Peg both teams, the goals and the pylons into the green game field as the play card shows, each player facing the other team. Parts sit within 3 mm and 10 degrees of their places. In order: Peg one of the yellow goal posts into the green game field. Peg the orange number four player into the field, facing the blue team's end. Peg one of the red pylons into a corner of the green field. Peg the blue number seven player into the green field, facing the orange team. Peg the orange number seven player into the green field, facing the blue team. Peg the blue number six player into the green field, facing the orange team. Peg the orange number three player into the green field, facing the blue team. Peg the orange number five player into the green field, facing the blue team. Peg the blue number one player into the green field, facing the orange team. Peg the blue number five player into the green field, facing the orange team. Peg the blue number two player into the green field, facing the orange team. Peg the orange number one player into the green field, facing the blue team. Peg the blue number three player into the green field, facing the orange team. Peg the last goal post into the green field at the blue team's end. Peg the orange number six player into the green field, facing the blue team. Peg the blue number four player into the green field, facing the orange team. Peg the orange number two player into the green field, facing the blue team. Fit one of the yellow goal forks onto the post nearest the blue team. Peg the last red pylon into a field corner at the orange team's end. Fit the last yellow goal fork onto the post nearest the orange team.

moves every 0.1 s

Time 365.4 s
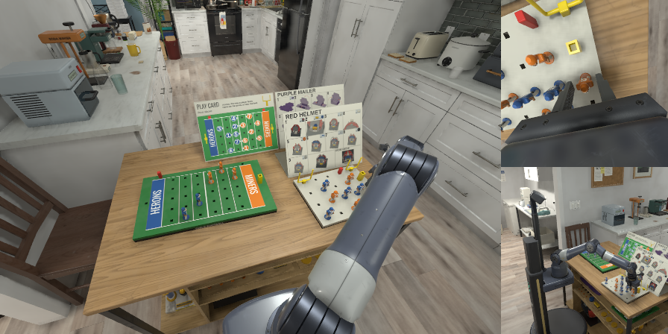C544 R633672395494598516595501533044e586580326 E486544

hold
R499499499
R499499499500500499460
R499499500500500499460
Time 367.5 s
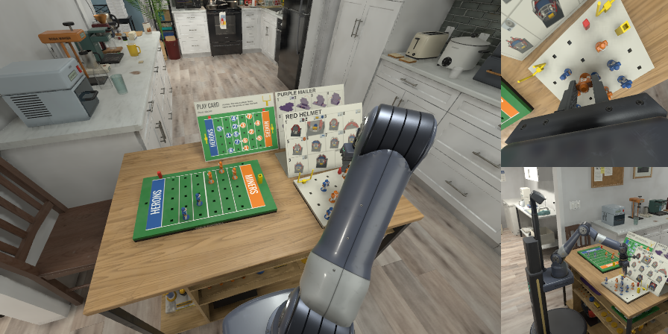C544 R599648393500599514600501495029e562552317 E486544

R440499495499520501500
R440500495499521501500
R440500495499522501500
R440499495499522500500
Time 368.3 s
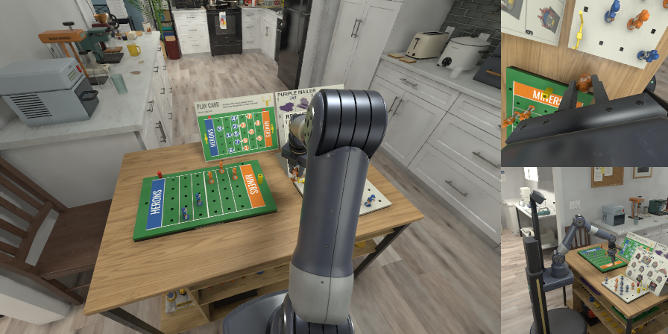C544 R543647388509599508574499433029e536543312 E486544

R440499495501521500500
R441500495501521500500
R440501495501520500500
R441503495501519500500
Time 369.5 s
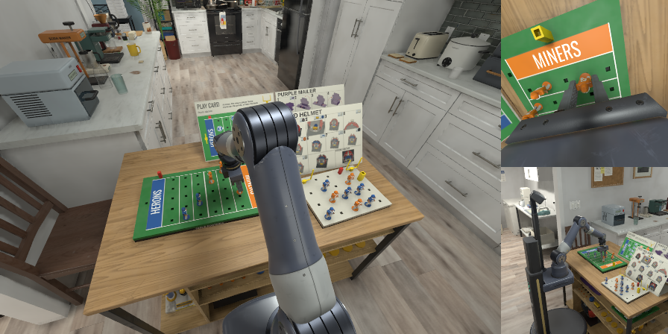C544 R492664384516599504525500403029e509553320 E486544

R501501499500500500500
hold
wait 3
R502499500
R503499500
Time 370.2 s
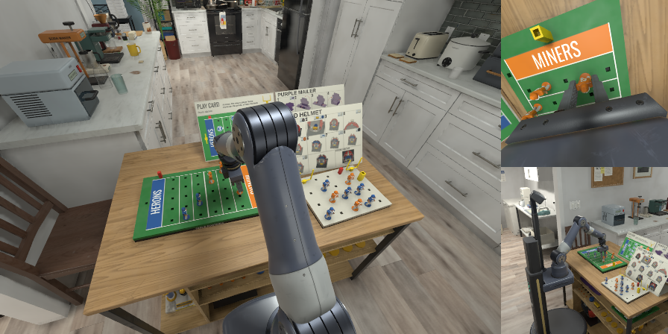C544 R492664384517599504525500403029e509553320 E486544

hold
hold
hold
R501504499499500501500
R501508499498500501500
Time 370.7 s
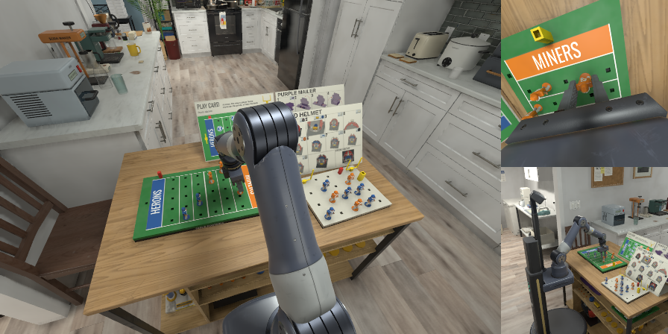C544 R492664384516599504525499403029e509553321 E486544

R501509499
R500507499499500500500
R500507499
R501507500
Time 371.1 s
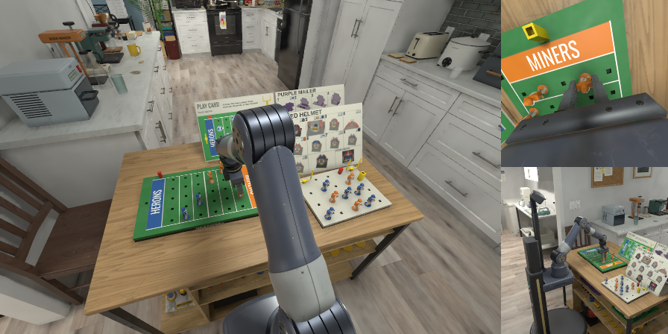C544 R492668384516599502525498403029e508555323 E486544

R502507499
R502505499
hold
hold
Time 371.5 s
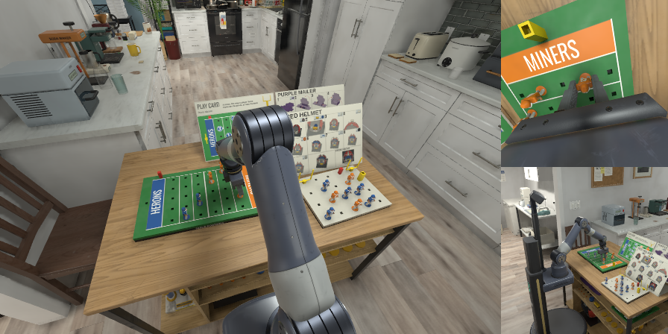C544 R492670384515599502525498403029e508556324 E486544

R501503499500500500510
hold
hold
hold
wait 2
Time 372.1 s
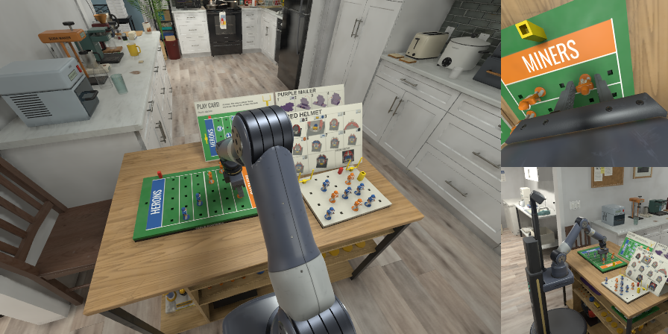C544 R492671384516599502525498403039e508556324 E486544

R501493500
R502485500
R504474499
R510467499500500499500
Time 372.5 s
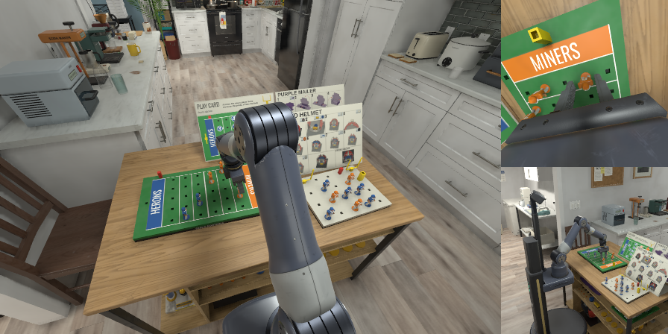C544 R493663384516599502525498403039e509553321 E486544

R529469502501499498500
R548479505501499497495
R559489505501499497500
R563496506501498497500
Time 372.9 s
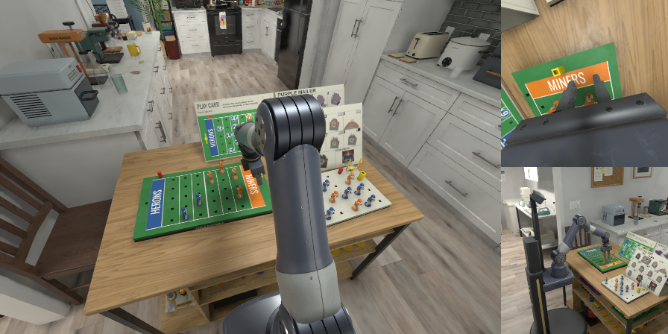C544 R511655386519598504526499404034e518548317 E486544

R562499506502498496500
R562499506502498495500
R563499505502499496500
R562499506502499496500
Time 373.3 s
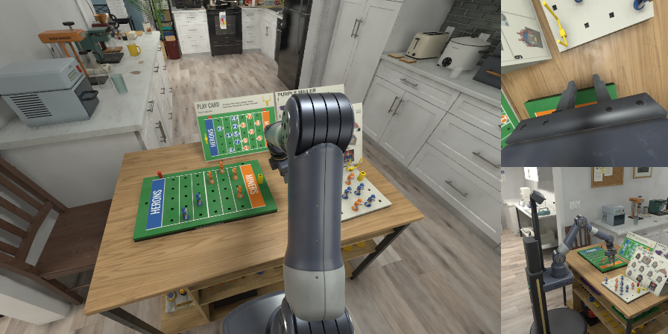C544 R541655389524597507529500404034e529547317 E486544

R562499506502498495500
R563499506502498495500
R562499507502499496500
R560499506501499496500
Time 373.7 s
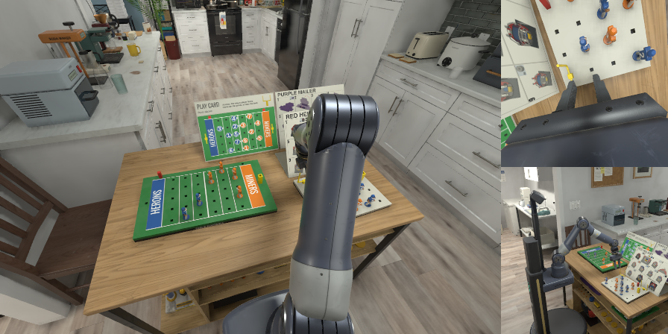C544 R567655393529595510531500405034e539548319 E486544

R553500505501499497500
R543501504501499498500
R529503502501499498500
R516504501
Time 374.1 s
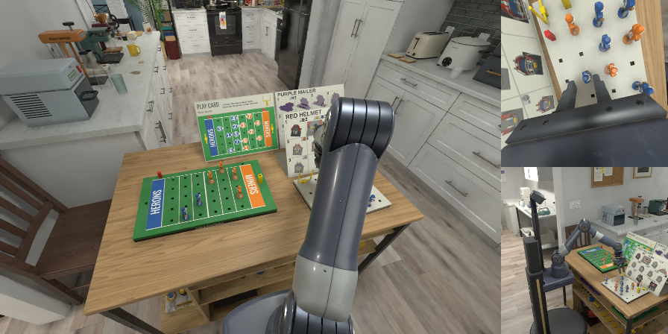C544 R583656394532594511533500405034e547550321 E486544

R506502500
hold
hold
R500499500
R500500500
